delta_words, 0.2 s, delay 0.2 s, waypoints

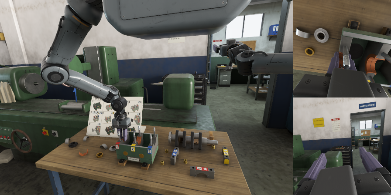R 431 -19 889, 15 -21 97, 98 -11 -18, 94. L -163 465 792, 0 100 -1, 96 0 -29, 20. Base. Camera 1370, -1 28 96, 100 5 0

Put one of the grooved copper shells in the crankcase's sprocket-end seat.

R right 0 L down 1 near 1 tipleft 1 close 19 B500500500
